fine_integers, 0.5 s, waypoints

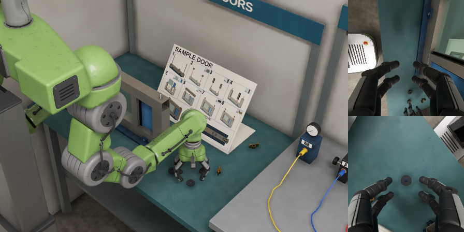R 463 -199 816, 0 0 -100, -70 71 0, 57, tips 19 -37 147, 18 36 147, -18 37 147, -18 -37 147. L 375 144 907, 34 -6 -94, 94 2 34, 28, tips 18 22 147, 18 -22 146, -18 -22 146, -18 21 147. Base. Camera -498 -970 2121, 57 51 -64, 67 -74 1
46325,-19932,81595,11906,-29063,36,5726,1851,-3678,14686,1842,3648,14687,-1842,3653,14674,-1842,-3679,14686,37512,14396,90711,20015,20181,2853,2793,1842,2207,14655,1842,-2186,14620,-1842,-2163,14624,-1842,2144,14653,0,0,0

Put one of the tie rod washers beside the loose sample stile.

46372,-19911,79085,11909,-29062,30,3750,1851,-2608,14691,1842,2619,14693,-1842,2723,14681,-1842,-2650,14693,37494,14409,90718,20020,20184,2855,2784,1842,2133,14646,1842,-2257,14632,-1842,-2243,14616,-1842,2089,14623,0,-5,-1
